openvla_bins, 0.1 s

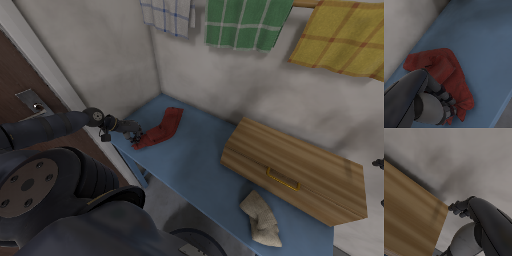R 470 132 356, 0 67 74, 57 -61 55, 96, tips 15 -12 123, 21 106 124, 4 106 125, -13 107 122, -28 104 102. L -269 62 708, -1 67 74, -86 37 -34, 0, tips 14 -36 125, 19 -50 126, 4 -49 126, -13 -47 122, -28 -49 109. Base. Head 35 48. Camera 585, 0 -67 -74

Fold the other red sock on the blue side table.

128 128 128 128 128 128 255 128 128 128 128 128 128 128 128 128 128 128 128 128 128 128 129 124 125 126 125 128 0 128 128 128 128 128 128 128 128 128 128 128 128 128 128 128 128 128 128 128 128
